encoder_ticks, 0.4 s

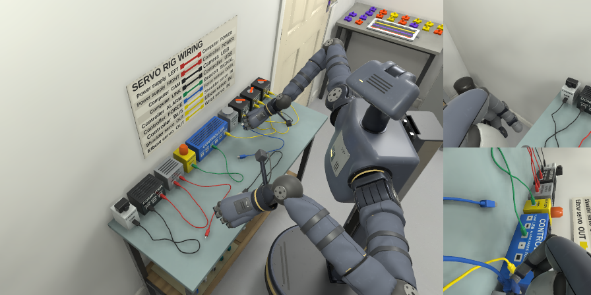R joints 38 99 -77 132 -3 -26 35, 415 -397 82, 49 -42 -77, 65 76 0, 3, tips 12 33 124, 16 57 126, 7 45 62, -10 43 56, -22 42 51. L joints 143 72 -117 124 -98 68 -92, 500 261 382, 22 -41 -88, -91 -42 -3, 9, tips 16 -30 124, 15 -64 125, 6 -43 74, -10 -40 66, -22 -39 59. Torso joints 706. Base. Camera 493 768 1172, 3 -68 -73, -100 -4 0
2484,3177,1171,3549,2014,1752,2446,3,12,33,124,16,57,126,7,45,62,-10,43,56,-22,42,51,3675,2862,712,3454,938,2818,1004,9,16,-30,124,15,-64,125,6,-43,74,-10,-40,66,-22,-39,59,706,0,0,2048

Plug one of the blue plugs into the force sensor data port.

2481,3125,1154,3421,1984,1818,2486,0,18,54,117,20,35,117,6,45,62,-10,43,56,-21,41,51,3675,2864,712,3454,939,2819,1003,9,16,-30,124,15,-64,125,6,-43,74,-10,-40,66,-21,-39,60,706,0,0,2048
